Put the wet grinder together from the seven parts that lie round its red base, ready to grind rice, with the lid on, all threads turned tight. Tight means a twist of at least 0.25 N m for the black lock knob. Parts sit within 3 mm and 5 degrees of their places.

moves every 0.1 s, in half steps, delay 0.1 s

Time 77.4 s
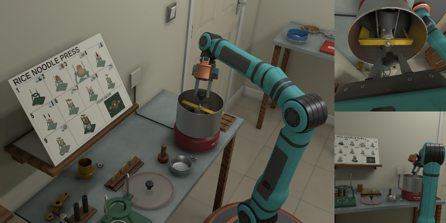C535 R553738621488587451597500476040

R501540498
R501532498
R501526498
R501522498
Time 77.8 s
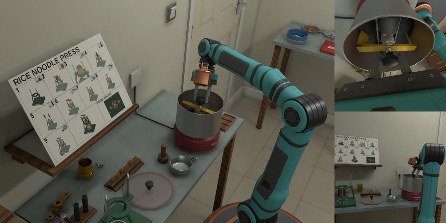C535 R553745621488586451597500476040

hold
hold
hold
R501498498
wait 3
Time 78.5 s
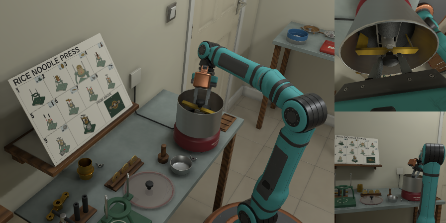C535 R553748621488586451597500476040

hold
hold
hold
hold
R501498498500500500515
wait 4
R502500500506500499500
R502502500514500497500
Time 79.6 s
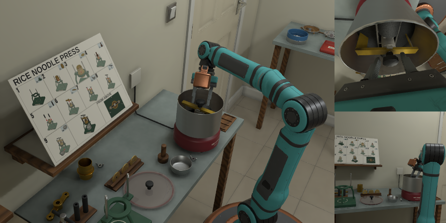C535 R553748621488586451597500476055

R502502500523500494500
R501500498533500494500
R502498500541500492500
R502496500545500491500
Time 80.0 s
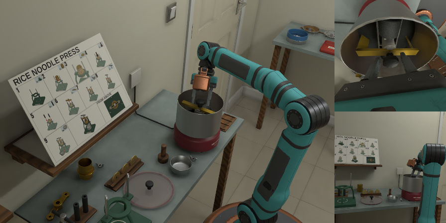C535 R553748621490591460597500476055

R502496500545500489500
R502496500545500489500
R502496500541500490500
R502496500535500491500
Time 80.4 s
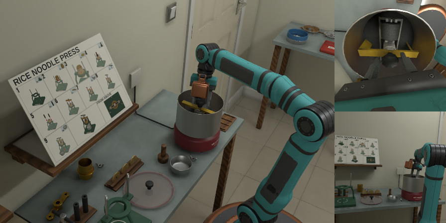C535 R553748621495598480597500476055

R500496500526476496500
R500498500514438499500
R502498500506404501500
R502498500502386502500
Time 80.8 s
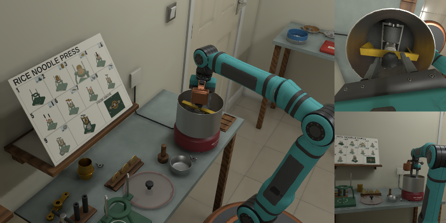C535 R553748621500600499599500486055

R502498500500402500500
R502498498500436500500
hold
hold
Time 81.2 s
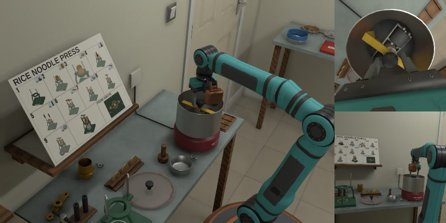C535 R553748621500600500592500539055

hold
hold
hold
R501498498500500500460
R501498498500500500460
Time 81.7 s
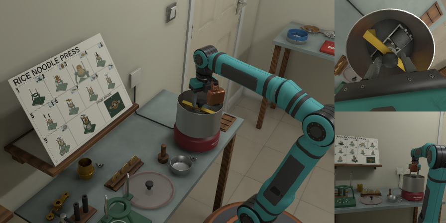C535 R553748621500600500590500543055

R501498498500500500460
R501498498500500500490
R501498498500508500490
R501498498500546500490
R501498498500592500500
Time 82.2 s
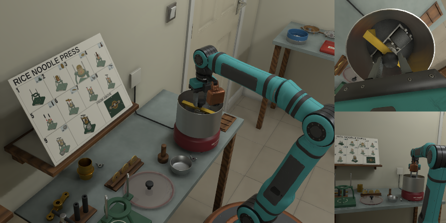C535 R553748621501600500591500542040

R500498500500626500500
R502498501500642500500
R502498500500648500500
R502498500502650500500
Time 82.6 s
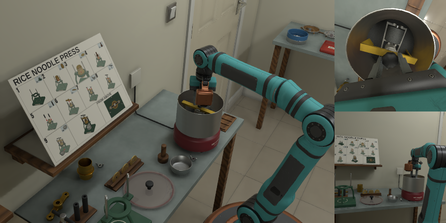C535 R553748621500600499599500487040

R502498499502650499500
R502498499500650500500
R501498499500650500500
R501498498500650500500
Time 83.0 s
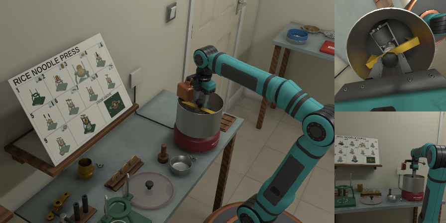C535 R553748621500600499567500425040

R503498499500650500500
R502498498500650500500
R502498500500650500500
R502498500500650500500
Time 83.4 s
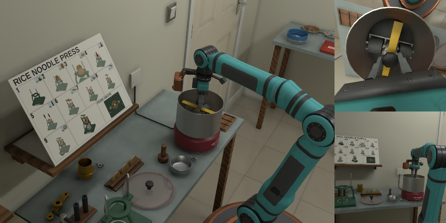C535 R553748621499600500491500400040

R502498499500650500500
R502498499500652500500
R501498499500652500500
R501498498500650500500
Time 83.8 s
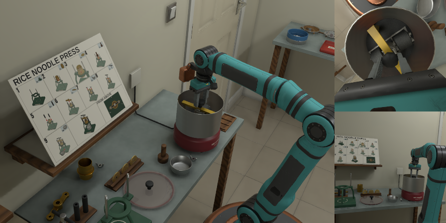C535 R553748621499600500415500448040

R503498499500650500500
R502498498500650500500
R502498498500650500500
R501498498500650500500
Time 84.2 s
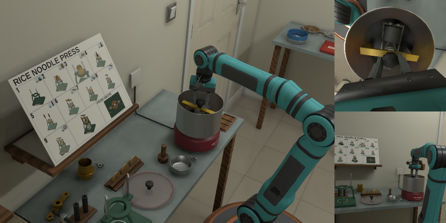C535 R553748621500600501404500527040

R502498499500650500500
R502498499500650500500
R501498498500650500500
R501498498500650500500
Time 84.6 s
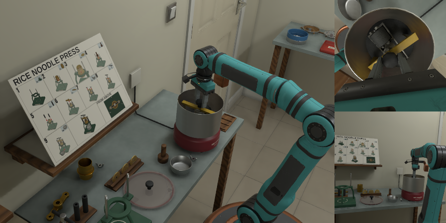C535 R553748621500600501454500589040

R501498498500650500500
R500498498500644500511
R502498500500606500500
R502498499
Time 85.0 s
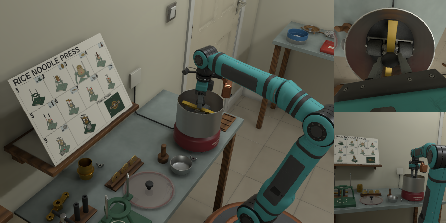C535 R553748621501600500533500594044

R502498499498524501500
R502498499498500501500
R502498499500456500500
R502498499500408500500
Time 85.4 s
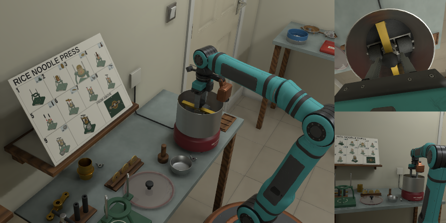C535 R553748621500600500556500583051

R502498499500372500500
R502498499500354500500
R501498498500350502500
R502498498500348502500
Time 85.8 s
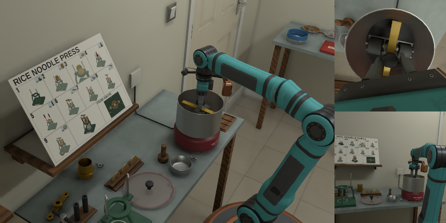C535 R553748621501600500503500600051

R502498498500348500500
R501498498500348500500
R501498498500348500500
R501498499501348501500
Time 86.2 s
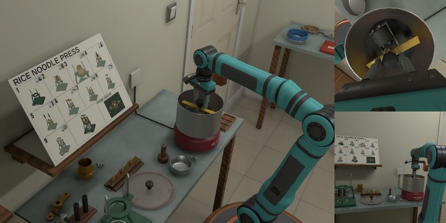C535 R553748621501600500428501570051

R502498499501348502500
R502498499501348502500
R502498500500348500500
R502498500500348500500
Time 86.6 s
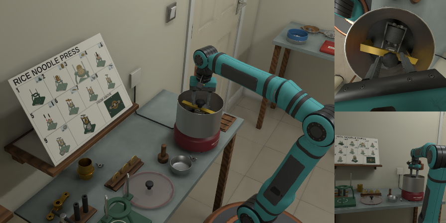C535 R553748621500600500400500494051

R502498499500348500500
R501498498499348502500
R501498498499348502500
R502498499498348501500
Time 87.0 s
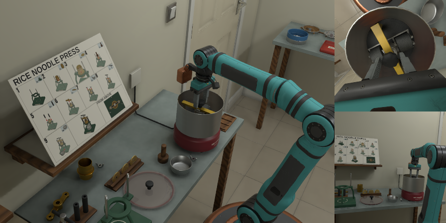C535 R553748621500600500438500422051

R502498499500348500500
R502498499500348500500
R502498498500348500500
R502498498500350500500
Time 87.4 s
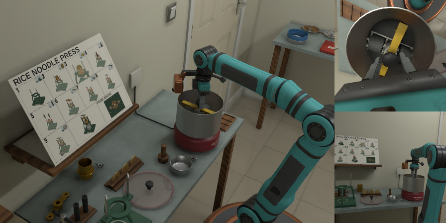C535 R553748621500600500516500401051

R501498498500350500500
R501498498500348500500
R501500499500348500500
R502500499500356500500
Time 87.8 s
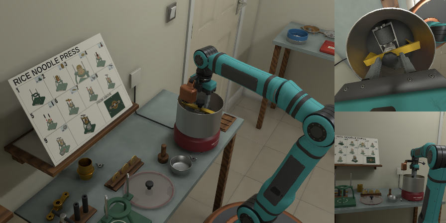C535 R553748621500600500583500445051

R502498499500394500500
hold
hold
hold
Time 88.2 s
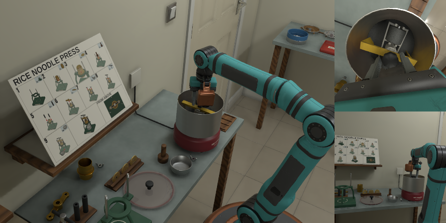C535 R553748621500600500600500506051

R502498500498498500500
hold
hold
hold
